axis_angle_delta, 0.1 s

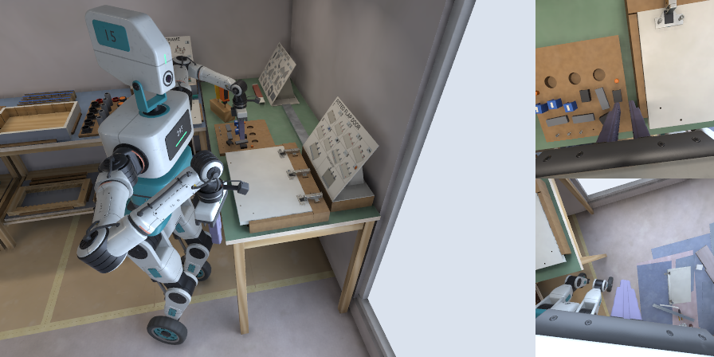R 379 -340 280, 0 0 -100, 0 -100 0, 0. L 232 483 89, 1 0 -100, 40 -92 0, 21. Base. Camera 636 -933 1028, -14 76 -64, 98 19 1

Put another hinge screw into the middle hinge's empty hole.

right position: 0.0 0.0 -0.1; rotation: -0.89 -0.42 0.17 0.1
left position: -4.1 2.9 -0.5; rotation: 0.13 0.99 -0.04 0.3
base: 0.0 0.0 0.0
